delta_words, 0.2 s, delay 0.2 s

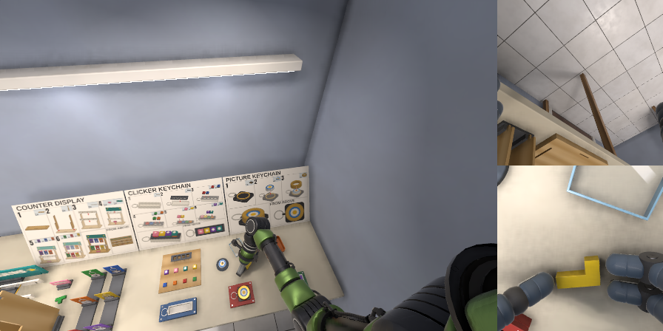R -2 925 334, 0 100 0, 55 0 84, 39, tips 0 -28 130, 12 27 130, -12 28 130. L -582 775 -126, -33 94 -5, -49 -22 -84, 126, tips 0 75 145, 12 -74 147, -12 -74 147. Base. Camera 1751, 0 69 72, 100 0 0

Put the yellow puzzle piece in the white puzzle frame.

R right 0 close 12t500507500i500493500m500493500 L right 0 B500500500
